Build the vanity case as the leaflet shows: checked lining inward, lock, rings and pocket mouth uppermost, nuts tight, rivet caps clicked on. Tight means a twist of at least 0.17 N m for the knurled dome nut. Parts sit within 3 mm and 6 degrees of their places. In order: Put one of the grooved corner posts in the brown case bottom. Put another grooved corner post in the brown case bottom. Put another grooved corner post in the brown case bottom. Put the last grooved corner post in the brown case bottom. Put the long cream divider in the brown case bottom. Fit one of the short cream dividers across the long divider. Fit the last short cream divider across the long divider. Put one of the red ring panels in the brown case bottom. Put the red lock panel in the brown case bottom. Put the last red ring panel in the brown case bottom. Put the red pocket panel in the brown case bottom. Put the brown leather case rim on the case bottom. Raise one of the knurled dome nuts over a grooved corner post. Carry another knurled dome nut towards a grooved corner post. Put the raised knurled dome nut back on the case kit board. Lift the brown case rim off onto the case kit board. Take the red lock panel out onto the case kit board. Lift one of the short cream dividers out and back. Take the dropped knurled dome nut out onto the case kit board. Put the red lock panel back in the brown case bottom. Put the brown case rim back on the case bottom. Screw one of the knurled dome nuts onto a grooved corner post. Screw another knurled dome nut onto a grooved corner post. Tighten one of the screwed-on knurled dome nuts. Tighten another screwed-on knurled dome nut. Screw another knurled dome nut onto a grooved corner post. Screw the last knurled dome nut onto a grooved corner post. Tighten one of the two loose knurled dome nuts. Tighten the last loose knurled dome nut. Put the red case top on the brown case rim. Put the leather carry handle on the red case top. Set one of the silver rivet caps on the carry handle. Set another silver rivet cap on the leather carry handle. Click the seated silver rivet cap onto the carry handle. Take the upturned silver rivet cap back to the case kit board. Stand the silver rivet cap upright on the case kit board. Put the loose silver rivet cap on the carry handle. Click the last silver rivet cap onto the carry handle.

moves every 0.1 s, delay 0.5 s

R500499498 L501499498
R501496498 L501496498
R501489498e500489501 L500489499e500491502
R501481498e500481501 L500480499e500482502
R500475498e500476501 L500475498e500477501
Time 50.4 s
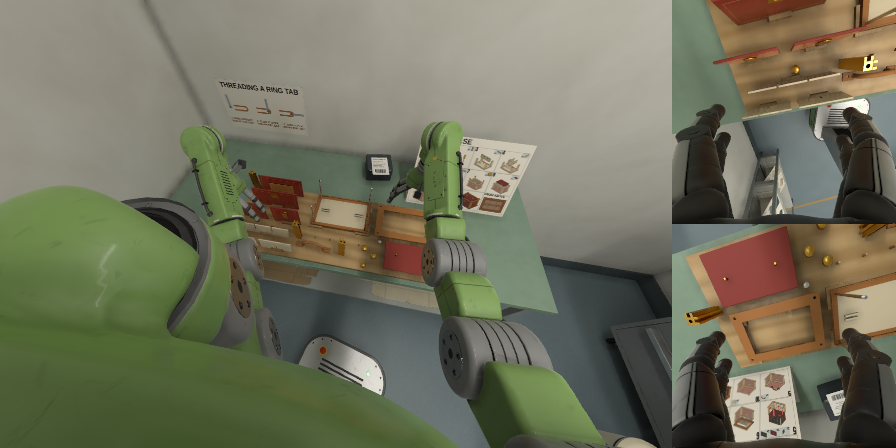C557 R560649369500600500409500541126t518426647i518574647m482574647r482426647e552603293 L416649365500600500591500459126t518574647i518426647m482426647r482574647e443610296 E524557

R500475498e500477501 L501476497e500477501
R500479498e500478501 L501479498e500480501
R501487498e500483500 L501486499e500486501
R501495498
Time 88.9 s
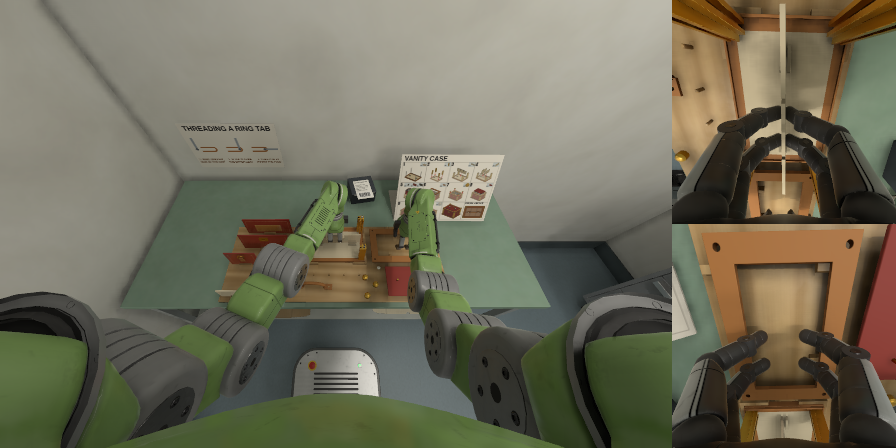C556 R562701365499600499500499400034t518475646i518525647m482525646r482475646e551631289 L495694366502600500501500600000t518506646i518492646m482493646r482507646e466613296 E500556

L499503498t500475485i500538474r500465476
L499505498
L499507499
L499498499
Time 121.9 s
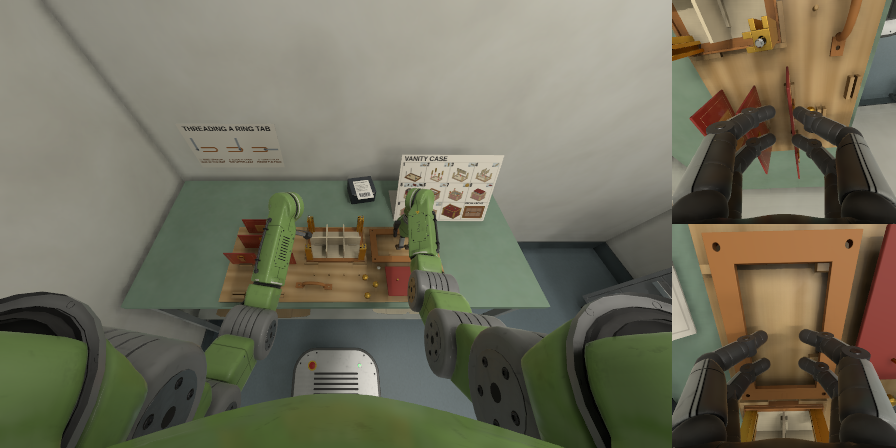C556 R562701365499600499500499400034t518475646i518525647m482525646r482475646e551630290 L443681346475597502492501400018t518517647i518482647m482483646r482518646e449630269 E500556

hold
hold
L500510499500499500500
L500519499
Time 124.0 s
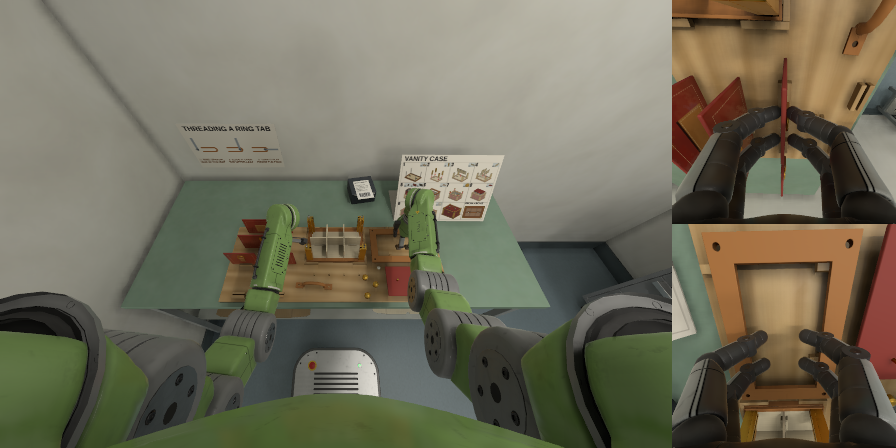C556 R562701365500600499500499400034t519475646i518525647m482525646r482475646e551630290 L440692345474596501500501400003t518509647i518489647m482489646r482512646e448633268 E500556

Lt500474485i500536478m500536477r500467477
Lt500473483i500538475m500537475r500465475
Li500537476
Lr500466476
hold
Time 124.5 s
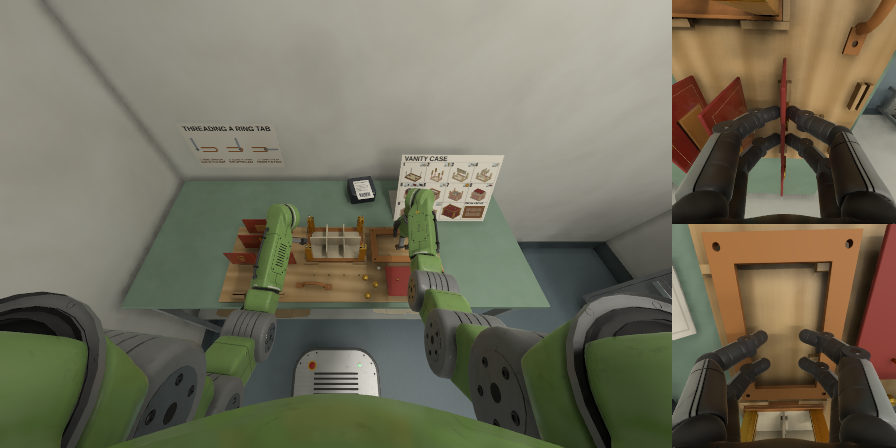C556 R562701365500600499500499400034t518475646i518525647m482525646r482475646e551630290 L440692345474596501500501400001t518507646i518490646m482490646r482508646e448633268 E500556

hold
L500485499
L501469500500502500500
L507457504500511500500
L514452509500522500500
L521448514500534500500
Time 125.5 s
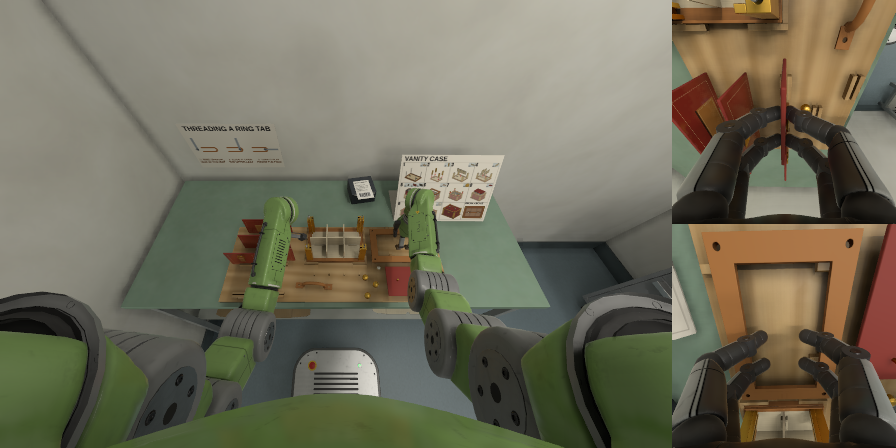C556 R562701365500600499500499400034t518475646i518525647m482525646r482475646e551630289 L442679347474596504489501401000t519506646i518492646m482492646r482507645e449629268 E500556

L517484513500531500500
L520488514500537500500
L523492516500542500500
L522503516501539500500
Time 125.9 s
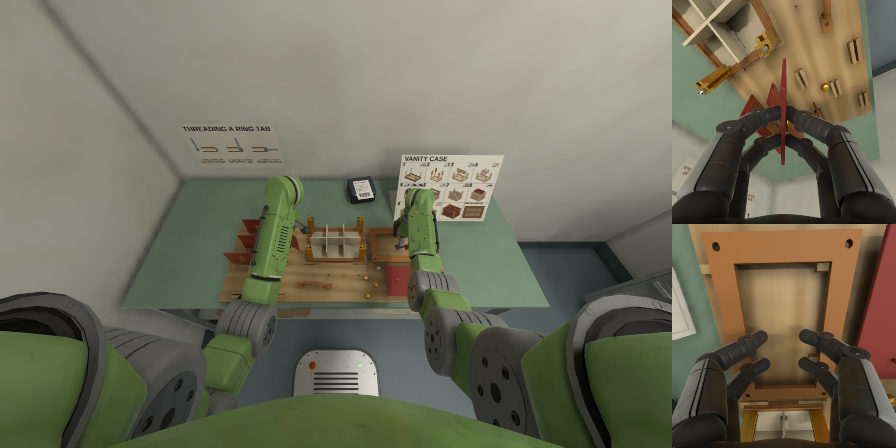C556 R562701365499600499500499400034t518475646i518525647m482525646r482475646e551631290 L452660354480597517437500422000t519506646i518492646m482492646r482507645e451621271 E500556

L517516513501531499500
L509521506500517499500
L502519501501506499500
L499512498
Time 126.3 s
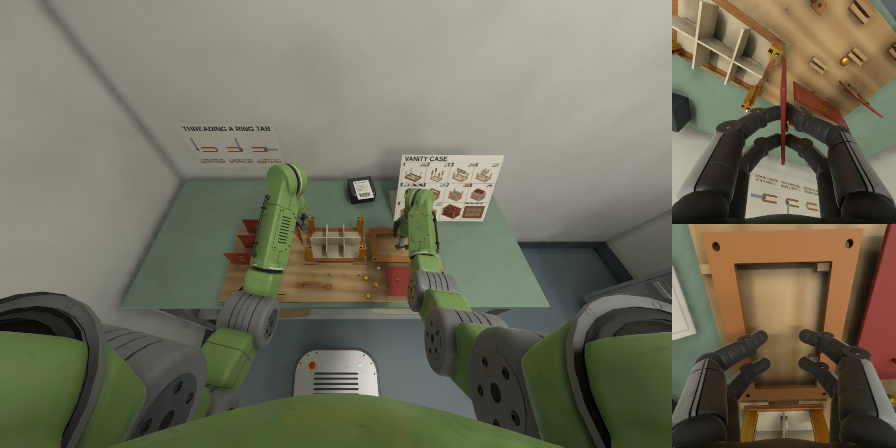C556 R562701365500600499500499400034t519475646i518525647m482525646r482475646e551631289 L461654361490597524407500463000t519506646i518492646m482492646r482507645e452619275 E500556

hold
Li500537474m500535476r500466477
hold
hold
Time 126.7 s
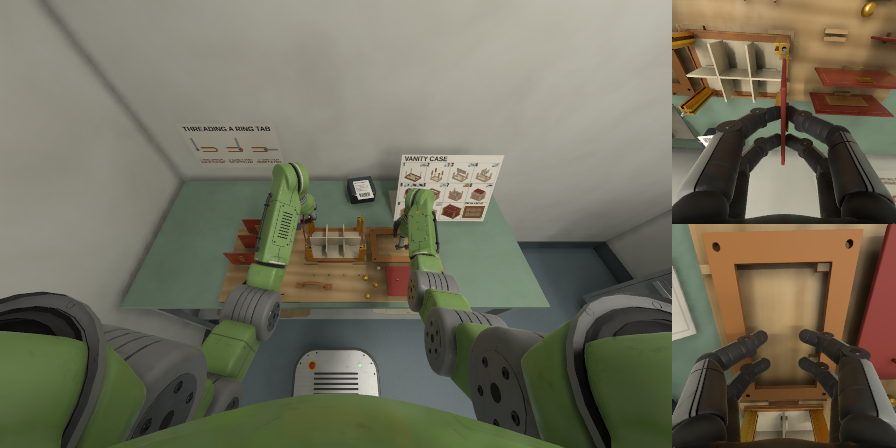C556 R562701365499600499500499400034t518475646i518525647m482525646r482475646e551631289 L467660365500597526400500500000t519506646i518492646m482492646r482507645e452621276 E500556

L500500500499501500500
L500500500499502500500
L500502499
L500503499
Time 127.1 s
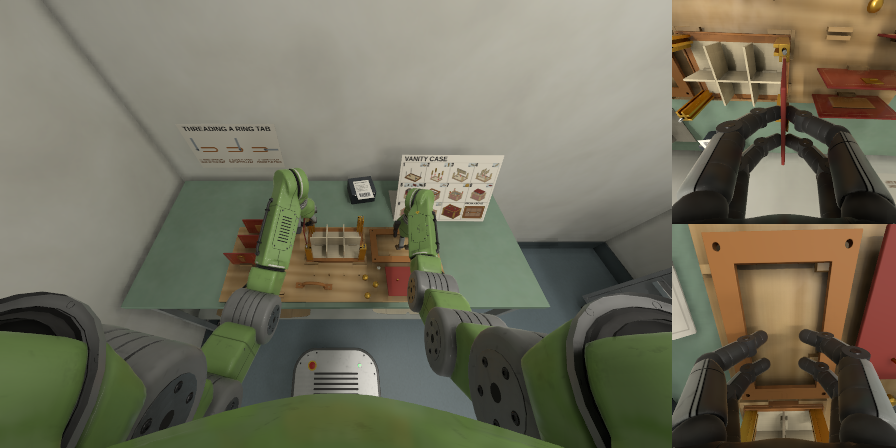C556 R562701365500600499500499400034t519475646i518525647m482525646r482475646e551631290 L467662365500596526400500500000t519506646i518492646m482492646r482507645e452622276 E500556

L500504499
L500504499
L500504499
L499503499
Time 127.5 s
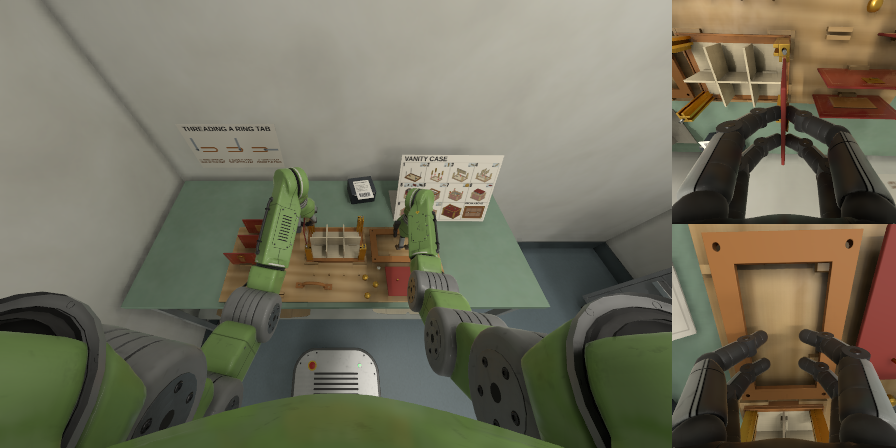C556 R562701365499600499500499400034t518475646i518525647m482525646r482475646e551631289 L467662366501597525400500502000t519506646i518492646m482492646r482507645e452622276 E500556

L499502499
hold
hold
hold
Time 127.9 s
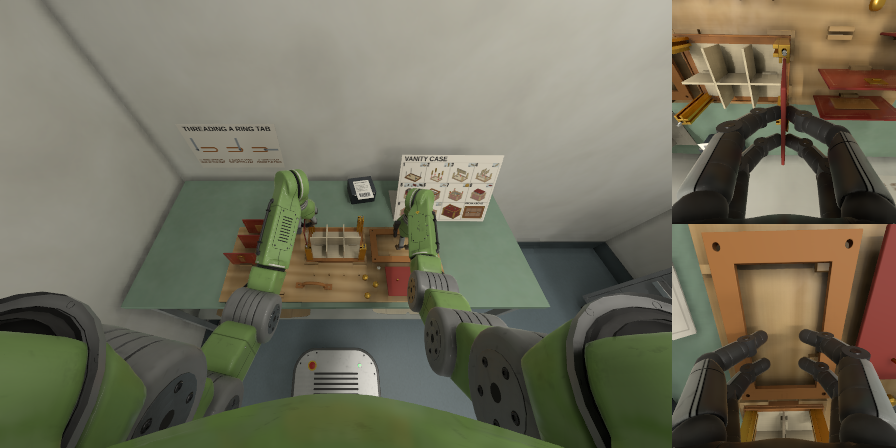C556 R562701365499600499500499400034t519475646i518525647m482525646r482475646e551631289 L468665366501597525400500502000t519506646i518492646m482492646r482507645e452622276 E500556

L500513498
L500527498
L499536498
L499537499
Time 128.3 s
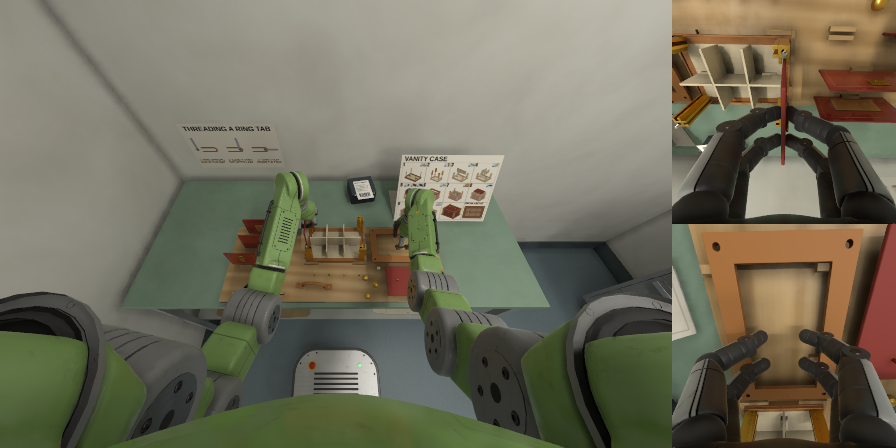C556 R562701365499600499500499400034t519475646i518525647m482525646r482475646e551631289 L467666366501597525400500502000t519506646i518492646m482492646r482507645e452623276 E500556

L499534499
L500528499m500535477r500467478
L500519498
L499512498
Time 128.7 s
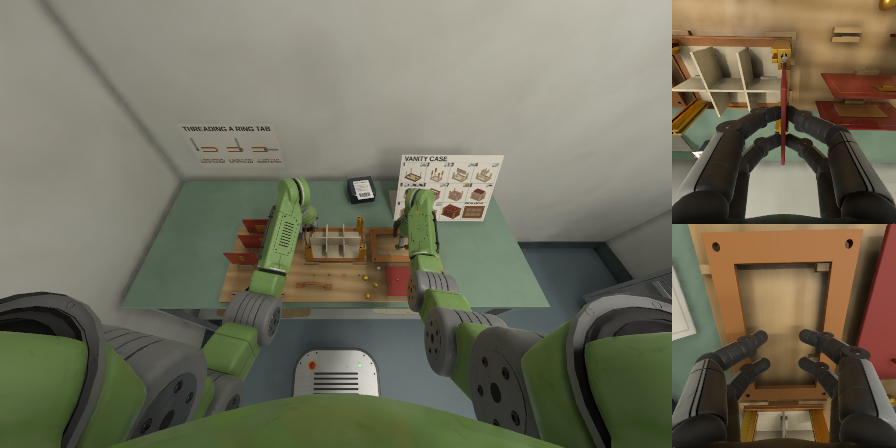C556 R562701365499600499500499400034t518475646i518525647m482525646r482475646e551631289 L467675366501597525400500502000t519506646i518492646m482492646r482507645e452626275 E500556

L499506499
hold
hold
Lt500479488i500530482m500528484r500474485
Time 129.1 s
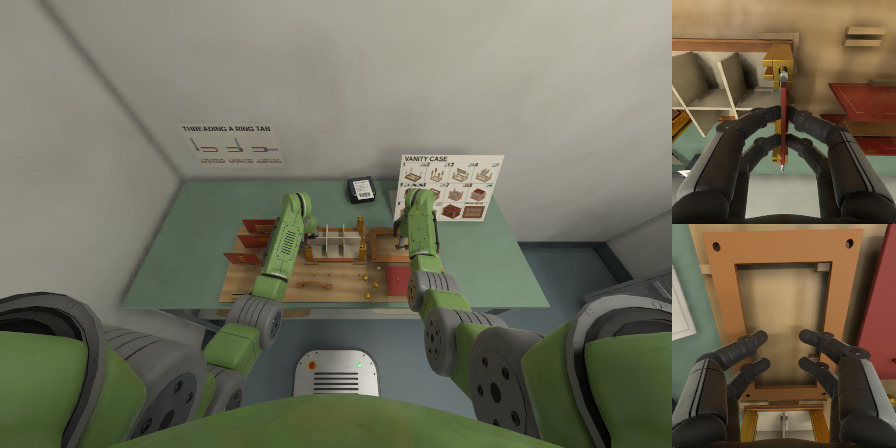C556 R562701365500600499500499400034t518475646i518525647m482525646r482475646e551631289 L467687365501597525400500502000t519506646i518492646m482492646r482507645e451629274 E500556

Lt500493497i500511495m500510496r500490496
Lt500501500i500499500m500499500r500501500
Lt500501500m500499500r500501500
L500500499t500502500i500499500m500499500r500501500
Lt500502500i500499500m500498500r500502500
Lt500506500i500495500m500495500r500505500
Lt500508500i500491500m500492500r500509500
Li500493500m500494500r500507500
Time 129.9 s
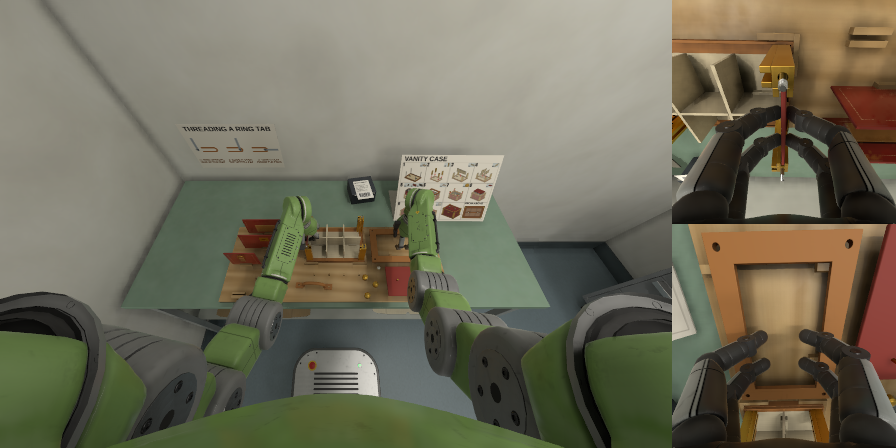C556 R562701365499600499500499400034t518475646i518525647m482525646r482475646e551631290 L467689366501597526400500502003t519509647i518490646m482490646r482509646e451630274 E500556

Li500497500
hold
hold
hold
L499499499
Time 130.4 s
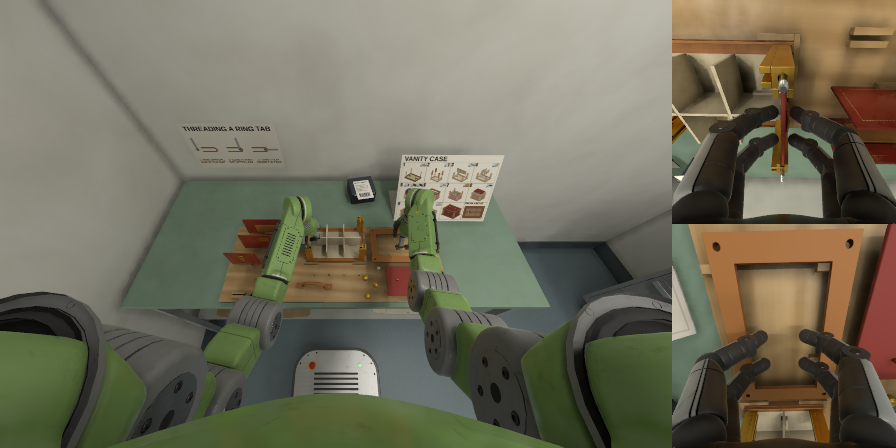C556 R562701365499600499500499400034t519475646i518525647m482525646r482475646e551631289 L467689366501597525400500502017t519516647i518483646m482484646r482516646e451630274 E500556

L499496499
L500484499
L498473498500501500500
Re500500502 L491472499500507500500e496489502
L481479499500515499500
L465490499499527499500
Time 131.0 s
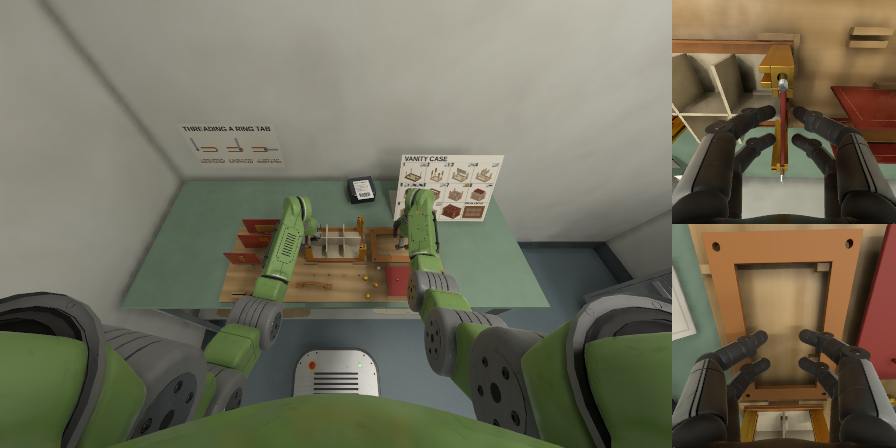C556 R562701365499600499500499400034t518475646i518525647m482525646r482475646e551631289 L467688366501597526400500502018t519517647i518483646m482483646r482517646e451630274 E500556

L450499500499537499500
L441503500500544499500
L437504500500548499500
L436505500500549500500
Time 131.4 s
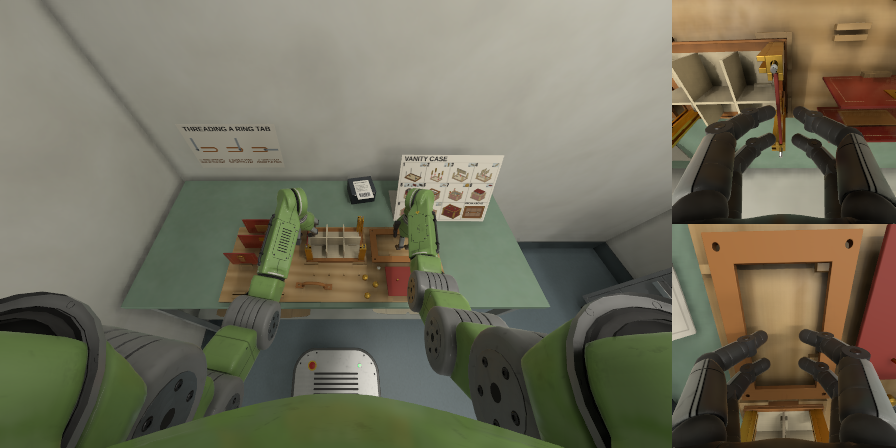C556 R562701365499600499500499400034t518475646i518525647m482525646r482475646e551631290 L463678366504597526401501513018t519517647i518483646m482483646r482517646e449626273 E500556

L438504500500548500500
L442503500500546500500
L449503499500541501500
L463505499500530501500
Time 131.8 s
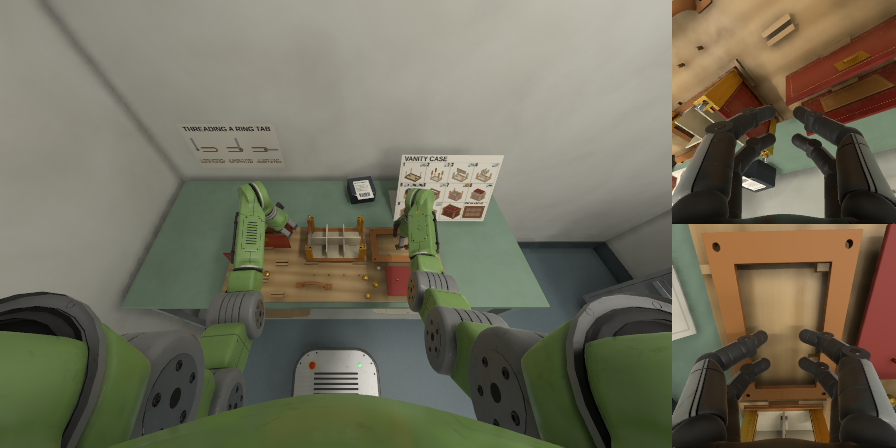C556 R562701365499600499500499400034t518475646i518525647m482525646r482475646e551631290 L444679366518597519420503560018t519517647i518483646m482483646r482518646e443624276 E500556

L478506499500518501500
L491504498500509501500
hold
hold
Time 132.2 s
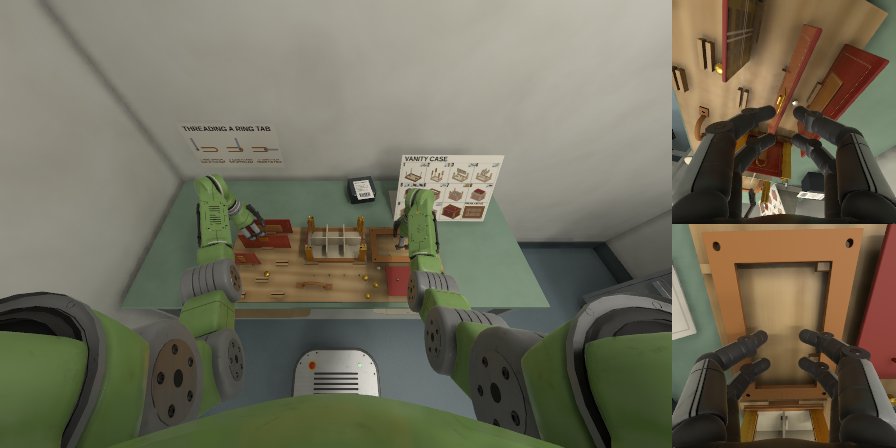C556 R562701365500600499500499400034t518475646i518525647m482525646r482475646e551631289 L416681365527596501483504599018t519517647i518483646m482483646r482518646e427613293 E500556

L501499499
L501500499
L502506499500499501500
L503514498
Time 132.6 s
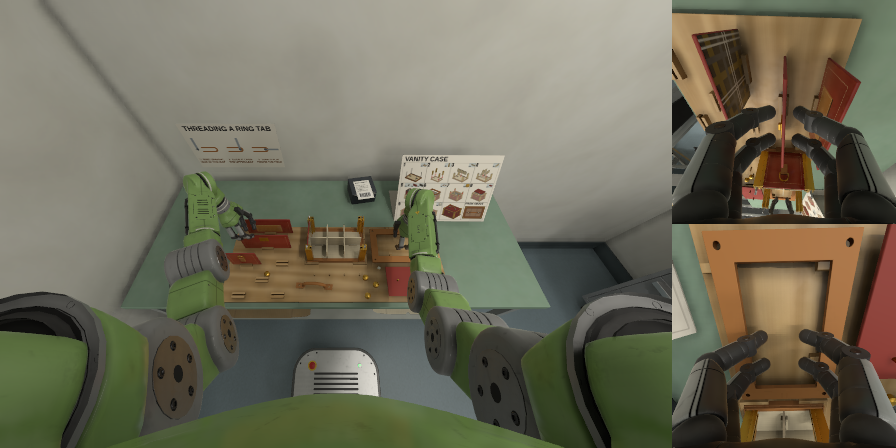C556 R562701365500600499500499400034t518475646i518525647m482525646r482475646e551631289 L410683365526596496501504600018t519517647i518483646m482483646r482518646e423609297 E500556

L503518498500500501500
L502517499
L501513499
L500509498
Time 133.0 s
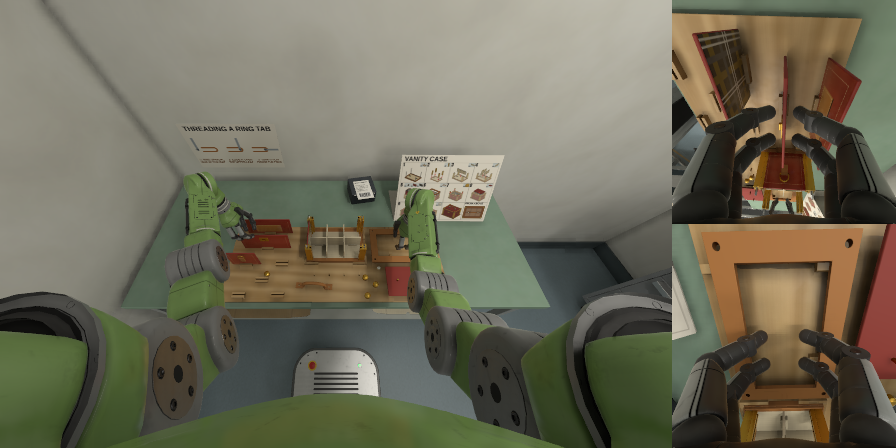C556 R562701365500600499500499400034t518475646i518525647m482525646r482475646e551631289 L411684365526597496500504600018t519517647i518483646m482483646r482518646e424610297 E500556

L500504498
hold
hold
Lt500497500i500502500m500502500r500498500
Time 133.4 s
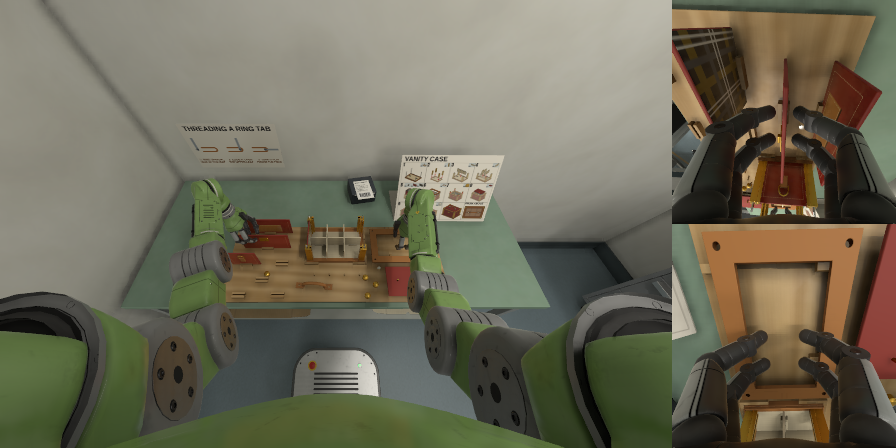C556 R562701365500600499500499400034t518475646i518525647m482525646r482475646e551631289 L411692365525597495500505600018t519517647i518483646m482483646r482518646e424612298 E500556

Lt500495500i500504500m500504500r500496500
hold
Lt500495500i500504500m500504500r500496500
Lt500495500i500504500m500504500r500496500
Lt500495500i500504500m500504500r500496500
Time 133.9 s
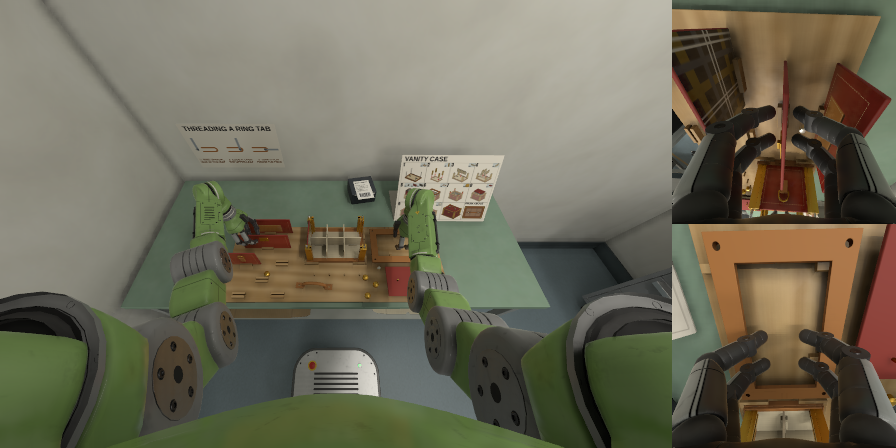C556 R562701365500600499500499400034t519475646i518525647m482525646r482475646e551631289 L411693365525597496500504600018t519517647i518483646m482483646r482517646e424613298 E500556

Lt500495500i500504500m500504500r500496500
Lt500495500i500504500m500505500r500496500
Lt500500499i500499500m500499500r500496500
Lt500501499i500499500m500499500r500496500
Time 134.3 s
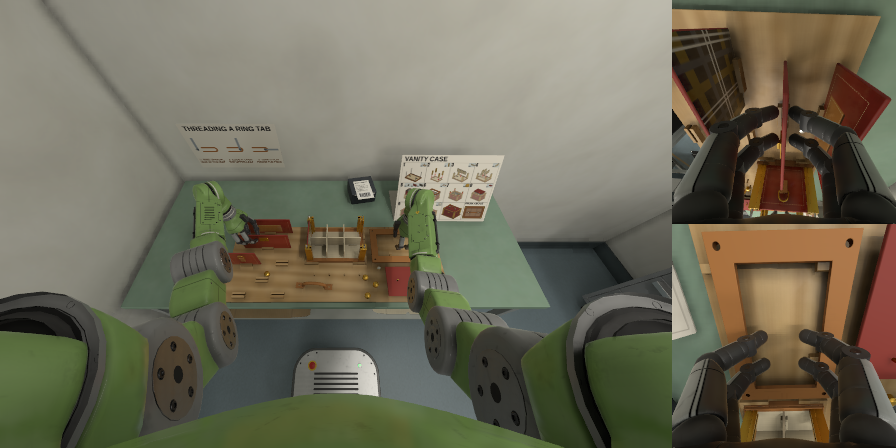C556 R562701365500600499500499400034t519475646i518525647m482525646r482475646e551631289 L411693365525597496500504600007t519510647i518487646m482487646r482513646e424613298 E500556

Lt500498499i500501499m500502499r500498500
Lt500487495i500517493m500517493r500486493
Lt500478489i500530483m500531483r500473483
Lt500472483i500538475m500539474r500464474
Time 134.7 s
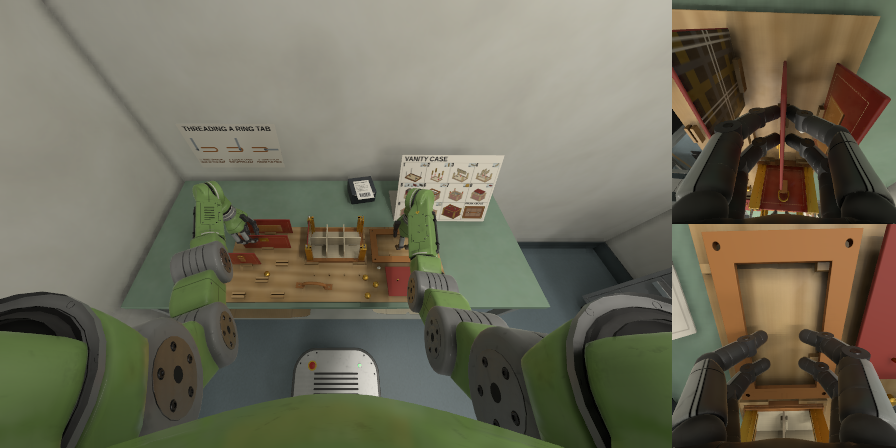C556 R562701365500600499500499400034t518475646i518525647m482525646r482475646e551631289 L411693365525597496500504600002t519508647i518490647m482489647r482509646e424613298 E500556

hold
Lm500537475
hold
hold
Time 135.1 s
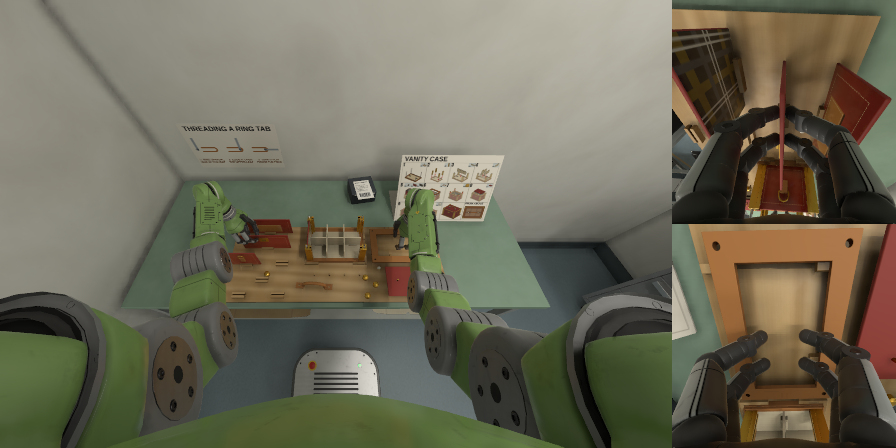C556 R562701365500600499500499400034t518475646i518525647m482525646r482475646e551631289 L411693365525597496500504600000t519506646i518491646m482491646r482506646e424613298 E500556

hold
hold
L501498499
L502498499
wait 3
L501483499
L503466498t500473483r500466476
Re500500502 L513453496501500500500e508488491
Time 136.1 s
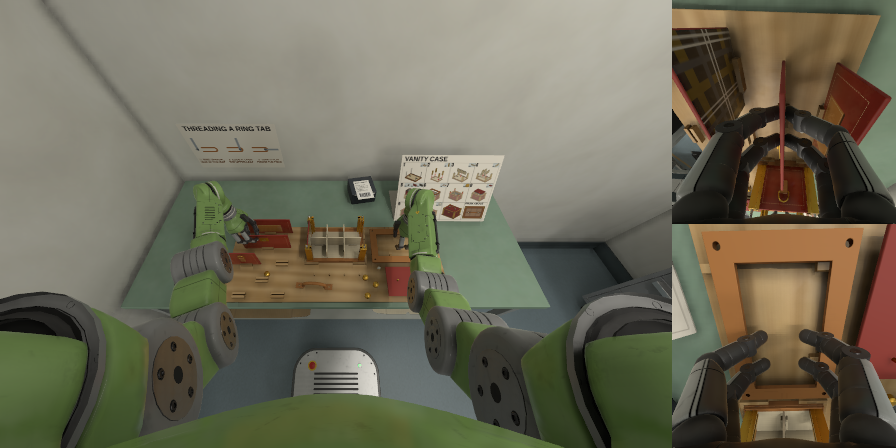C556 R562701365500600499500499400034t518475646i518525647m482525646r482475646e551631289 L412693365525597496500504600000t519505646i518491646m482491646r482506645e424613298 E500556

Re500501502 L525448493e514487488
Re500501502 L535447491e517487487
Re500501502 L539449491e518487489
L537460492e515489491
Re500498502 L534472493500500499500e513492493
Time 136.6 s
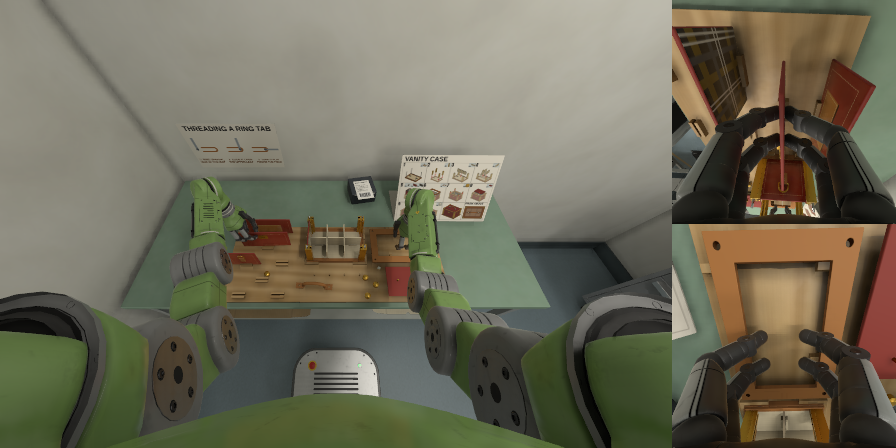C556 R562701365500600499500499400034t518475646i518525647m482525646r482475646e551631289 L413684365525597496500504600000t519505646i518491646m482492646r482506646e426610294 E500556

L542484491
L555490487
L564492485500501499500
L568492484501501499500
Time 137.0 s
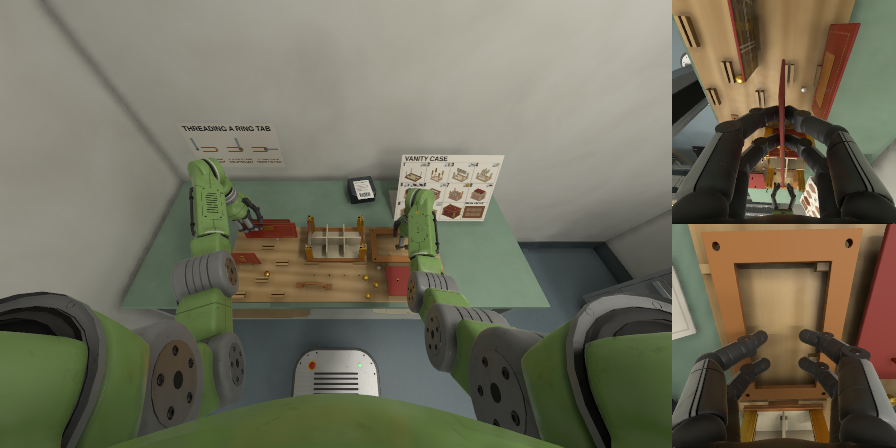C556 R562701365500600499500499400034t518475646i518525647m482525646r482475646e551632289 L425665362524597498500502600000t519505646i518491646m482492646r482506645e432607289 E500556

L569493484
L567495485501500499500
L557504487
L544514490
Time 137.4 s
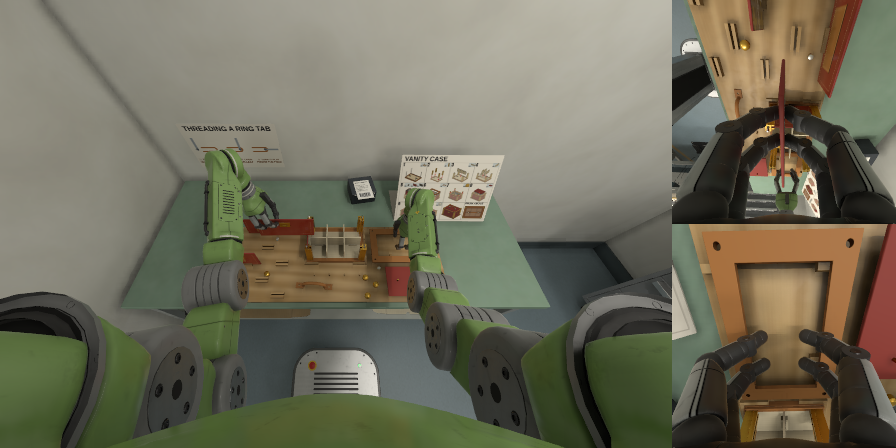C556 R562701365500600499500499400034t518475646i518525647m482525646r482475646e551632289 L447657358524597498499502600000t519505646i518491646m482492646r482506645e442607281 E500556

L525521494
L508520497
L500513498
hold
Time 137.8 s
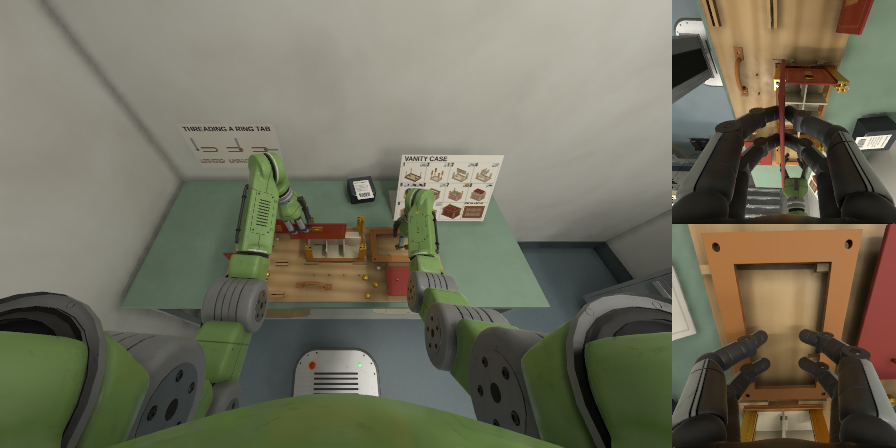C556 R562701365500600499500499400034t519475646i518525647m482525646r482475646e551632290 L475654352524597500500500600000t519505646i518491646m482492646r482506645e450611277 E500556

hold
L499499499
hold
hold
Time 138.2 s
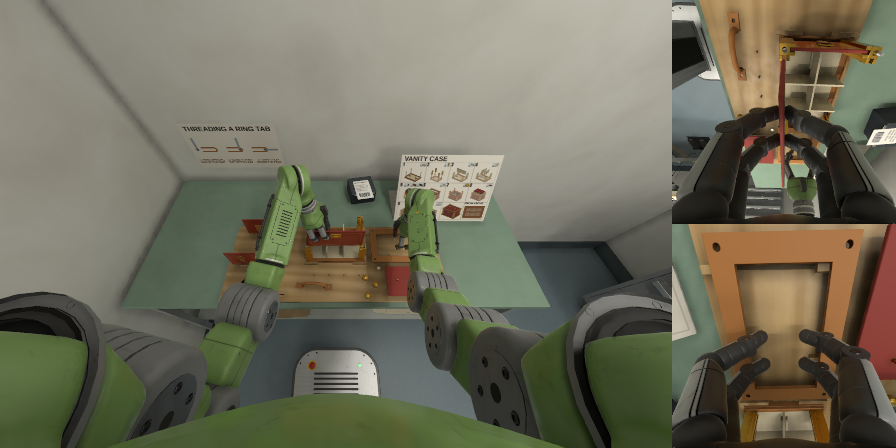C556 R562701365499600499500499400034t519475646i518525647m482525646r482475646e551632289 L484663350525597499500501600000t519505646i518491646m482492646r482506645e452616275 E500556

L499500499
hold
L499500499
hold
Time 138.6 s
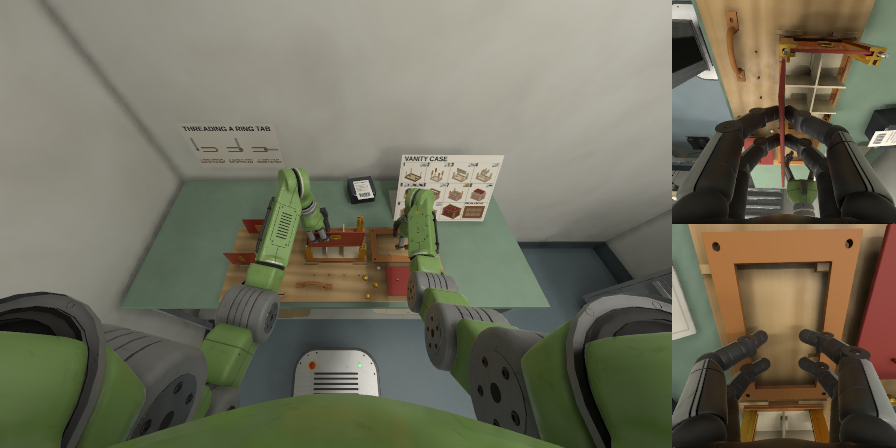C556 R562701365499600499500499400034t518475646i518525647m482525646r482475646e551632289 L484663350525597500500500600000t519505646i518491646m482492646r482506645e452616275 E500556

L499499499
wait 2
L499500499501502498500t499473482i500537475r500467477
L499501499501503498500
L499503499
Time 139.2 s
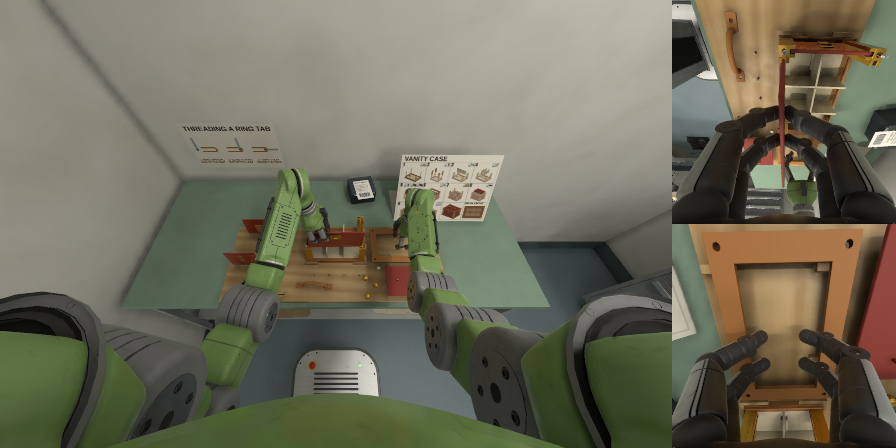C556 R562701365499600499500499400034t518475646i518525647m482525646r482475646e551632289 L484663350525597500500500600000t519505646i518491646m482492646r482506645e452616275 E500556

L499503499
L499504499
L499504499
L499504499
L500503499
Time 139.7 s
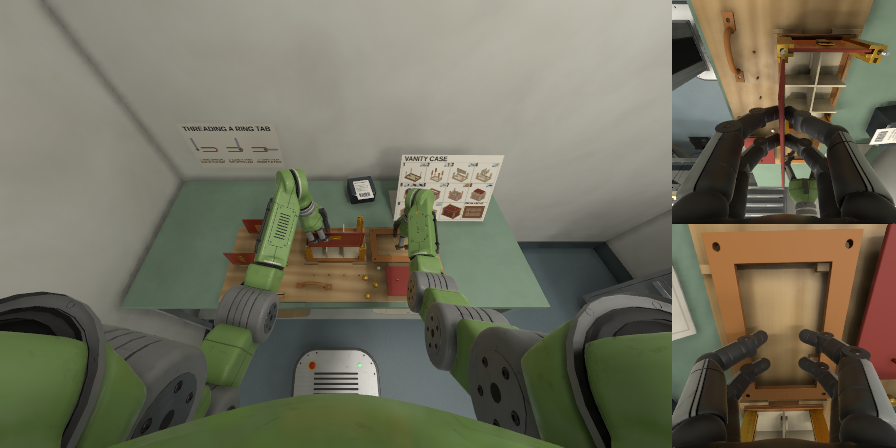C556 R562701365499600499500499400034t519475646i518525647m482525646r482475646e551632289 L484664350527596500503499600000t518505646i518491646m482492646r482506645e452616275 E500556

hold
hold
L499499499
hold
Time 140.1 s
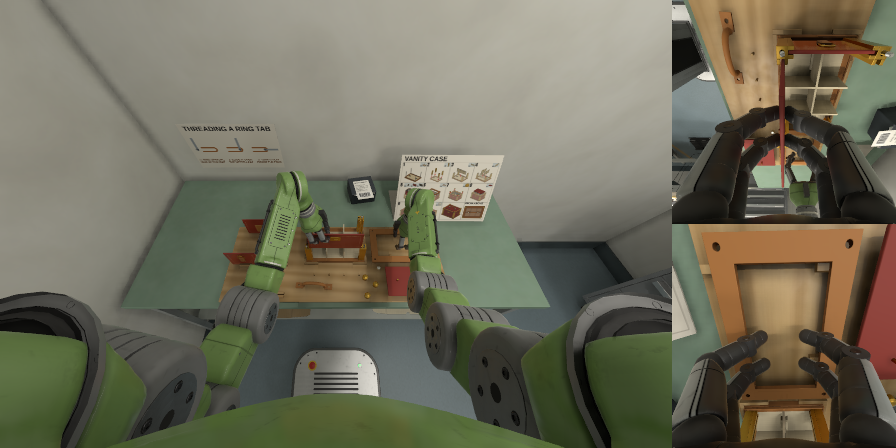C556 R562701365499600499500499400034t519475646i518525647m482525646r482475646e551632289 L483666350527596500503500600000t518505646i518491646m482492646r482506645e452617275 E500556

L499506499
L499520499
L499531499
L500536499
L500535499
L499532498
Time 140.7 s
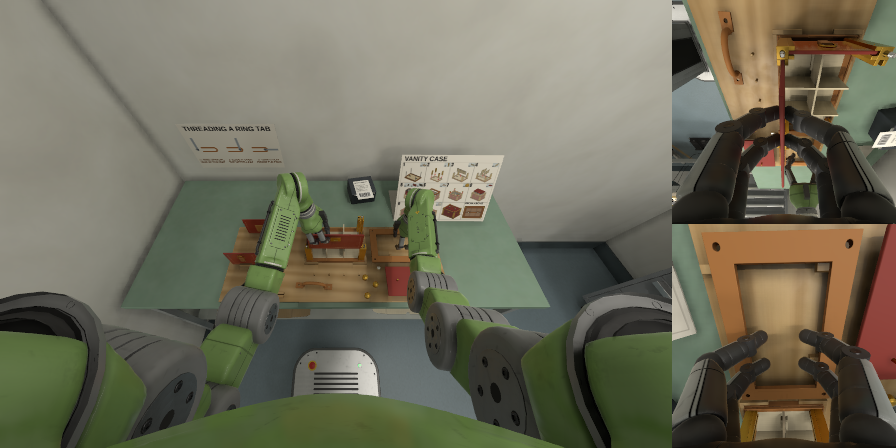C556 R562701365499600499500499400034t518475646i518525647m482525646r482475646e551632289 L484667350527596500503499600000t518505646i518491646m482492646r482506645e452618275 E500556

L499523499501499499500
L499516498
L500508499
hold
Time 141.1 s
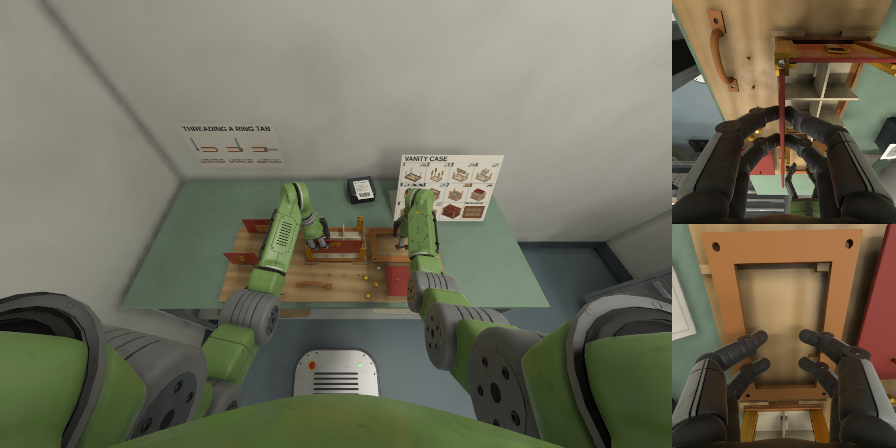C556 R562701365500600499500499400034t518475646i518525647m482525646r482475646e551632289 L484681350526596499503500600000t518505646i518491646m482492646r482506645e452623275 E500556

hold
hold
Lt500479487i500530483m500529483r500474485
Lt500492497i500511496m500511496r500491496
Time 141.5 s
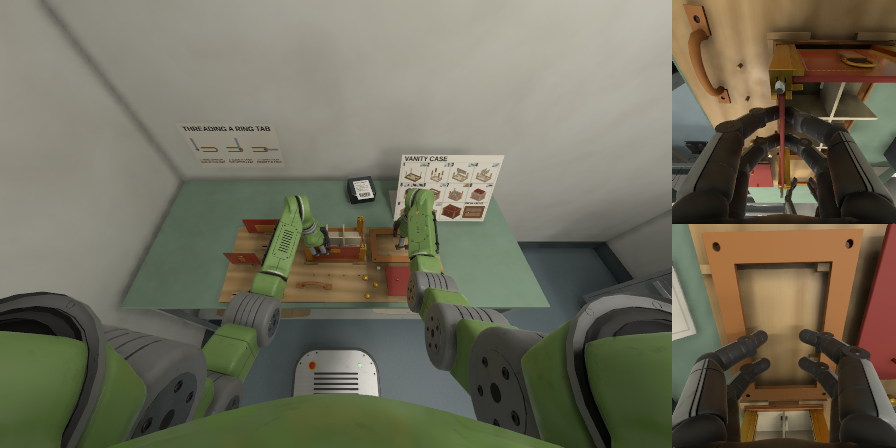C556 R562701365499600499500499400034t518475646i518525647m482525646r482475646e551632289 L483690350527596500502500600000t518505646i518491646m482492646r482506645e451625274 E500556

Lt500501500i500499500m500499500r500501500
Lt500501500r500501500
Lt500502500i500499500m500499500r500501500
Lt500502499i500499499m500499499r500502499
Lt500507500i500495500m500495500r500505500
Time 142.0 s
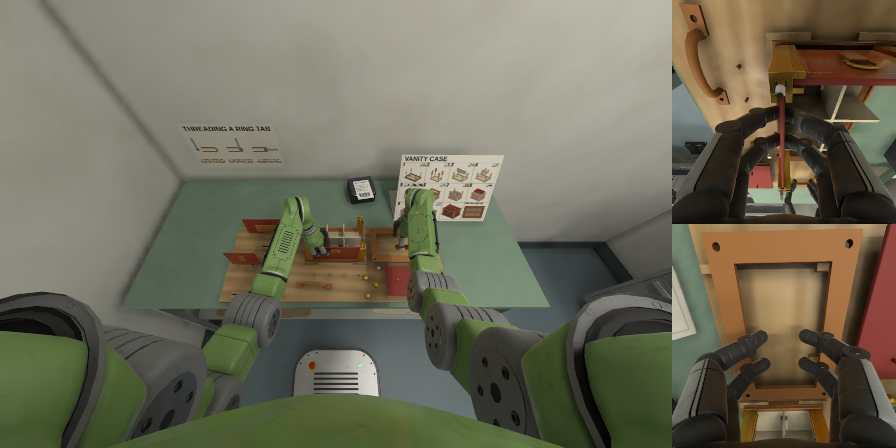C556 R562701366499600499500499400034t519475646i518525647m482525646r482475646e551632290 L484690351527596500502499600000t518506647i518490647m482491647r482507646e451625275 E500556

Lt500509500i500491500m500491500r500510500
Li500492500m500493500r500508501
Li500497500m500497500
Li500501500
hold
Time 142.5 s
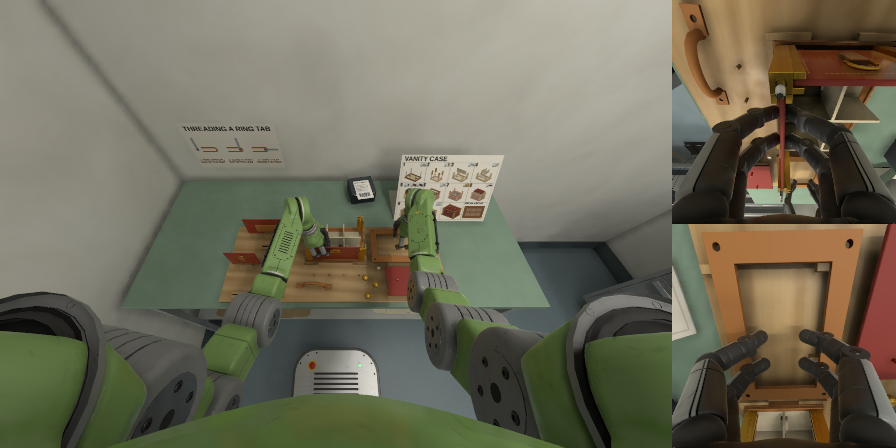C556 R562701365499600499500499400034t518475646i518525647m482525646r482475646e551632289 L484690350527596500502499600006t518510646i518488646m482488646r482510645e451625274 E500556

L499499499
hold
L499496499
L500485499
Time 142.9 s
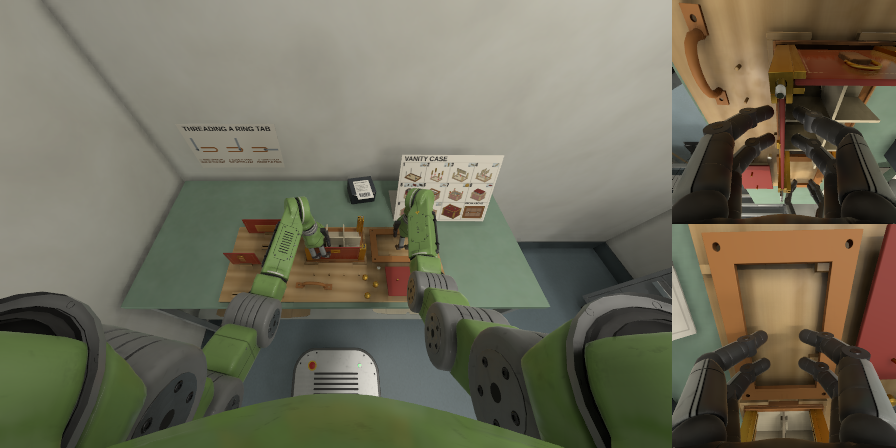C556 R562701365499600499500499400034t519475646i518525647m482525646r482475646e551632289 L484690350527596500502499600019t518517647i518482646m482482646r482517646e451625274 E500556

L496473499
L481469497
L463473497
L447484496
L437496496499500501500
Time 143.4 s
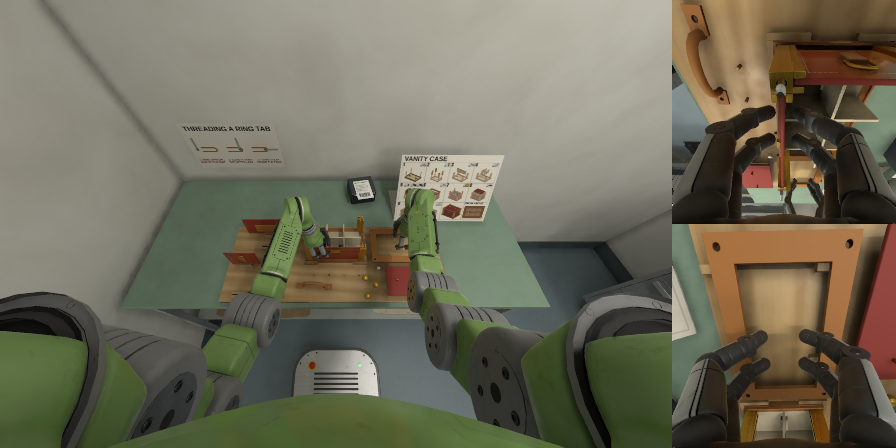C556 R562701365499600499500499400034t519475646i518525647m482525646r482475646e551632289 L483688350527596500502499600018t518517647i518483646m482482646r482517646e451625274 E500556

L433503495
L434506495e483495502
Re500497502 L434507496e482493505
L434507496500499501500
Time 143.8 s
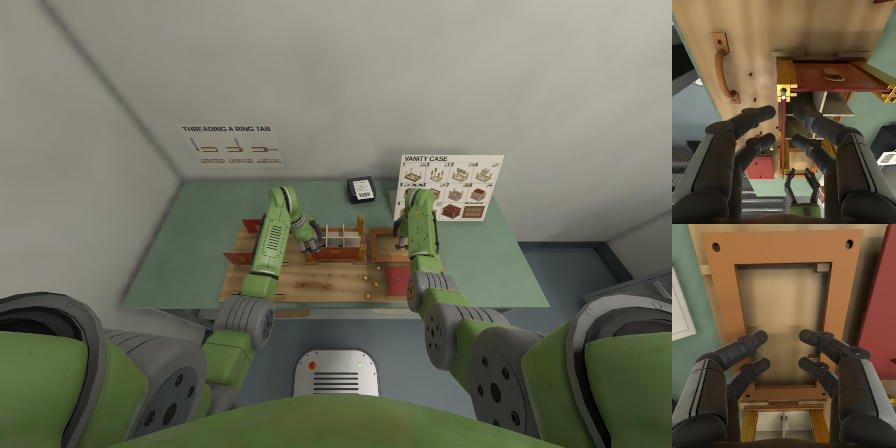C556 R562701365499600499500499400034t518475646i518525647m482525646r482475646e551632290 L470677350527596501502499600018t518517647i518483646m482482646r482517646e447622272 E500556

L434507495
L435506495
L438506495500500502500
L444505495
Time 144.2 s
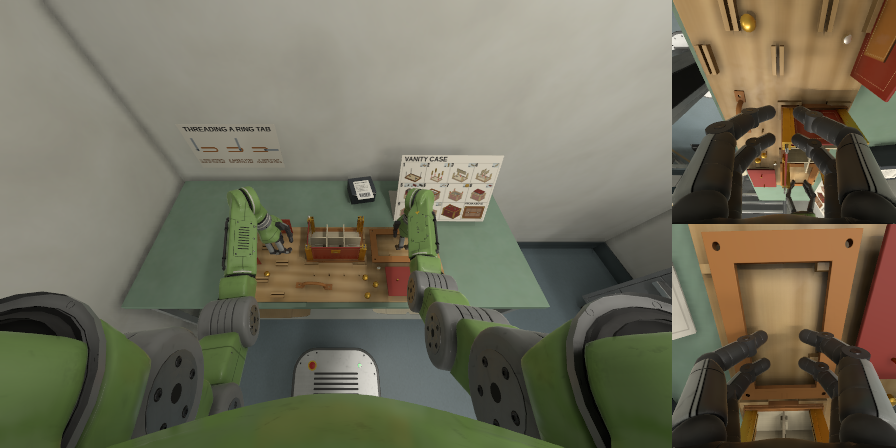C556 R562702365499600499500499400034t518475646i518525647m482525646r482475646e551632290 L442680348527596500502499600018t518517647i518483646m482482646r482517646e440621272 E500556

L458503496
L473502498
L488501498
L497500498500499501500
